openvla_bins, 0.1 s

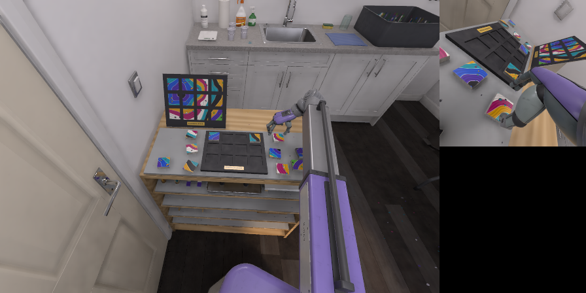R 295 -72 964, 0 65 76, -100 -5 4, 63, tips 15 8 122, 24 86 123, 6 87 123, -9 31 78, -18 32 70. Base. Camera 751, 0 -65 -76

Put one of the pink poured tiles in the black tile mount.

130 130 130 128 128 128 173 128 128 128 128 128 128 128 128 128 128 128 128 128 128 128 128 128 128
